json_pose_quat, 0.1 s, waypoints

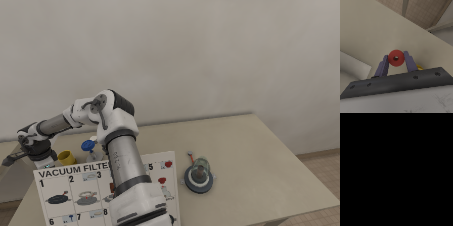R 654 439 68, -16 19 -97, 76 66 0, 40. Base. Camera 255 -14 667, 77 -13 -62, -17 -99 0
{"arm": {"position": [0.654, 0.439, 0.068], "rotation": [0.112, -0.412, -0.903, -0.052], "gripper": 0.040}, "base": [0.000, 0.000, 0.000]}

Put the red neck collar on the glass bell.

{"arm": {"position": [0.672, 0.362, 0.130], "rotation": [0.111, -0.463, -0.878, -0.056], "gripper": 0.038}, "base": [0.000, 0.000, -0.001]}
